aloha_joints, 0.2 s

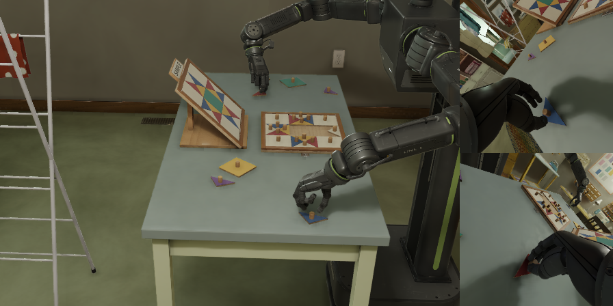R joints 80 52 -96 80 125 -72 -90, 500 -230 22, 0 1 -100, -31 95 0, 5, tips 13 31 105, 20 46 105, 6 51 105, -8 34 54, -17 33 49. L joints 105 104 -118 92 113 -48 -48, 387 541 40, 0 0 -100, -91 41 0, 24, tips 12 -21 104, 20 -58 105, 6 -58 105, -8 -33 56, -18 -33 50. Torso joints 649. Base. Camera 540 1665 797, 3 -88 -48, -100 -4 0
[1.829, 1.809, -2.058, 1.611, 1.976, -0.836, -0.831, 0.30, 0.012, -0.021, 0.104, 0.020, -0.058, 0.105, 0.006, -0.058, 0.105, -0.008, -0.033, 0.056, -0.018, -0.033, 0.050, 1.405, 0.901, -1.678, 1.401, 2.182, -1.249, -1.575, 0.07, 0.013, 0.031, 0.105, 0.020, 0.046, 0.105, 0.006, 0.051, 0.105, -0.008, 0.034, 0.054, -0.017, 0.033, 0.049, 0.649, 0.000, 0.000, 0.000]

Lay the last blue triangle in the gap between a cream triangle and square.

[1.829, 1.809, -2.058, 1.612, 1.976, -0.836, -0.831, 0.31, 0.012, -0.021, 0.104, 0.020, -0.058, 0.105, 0.006, -0.058, 0.105, -0.008, -0.033, 0.056, -0.018, -0.033, 0.050, 1.437, 0.917, -1.665, 1.434, 2.183, -1.274, -1.538, 0.03, 0.013, 0.033, 0.104, 0.020, 0.045, 0.105, 0.006, 0.050, 0.104, -0.008, 0.034, 0.053, -0.018, 0.033, 0.049, 0.649, 0.000, 0.000, 0.000]
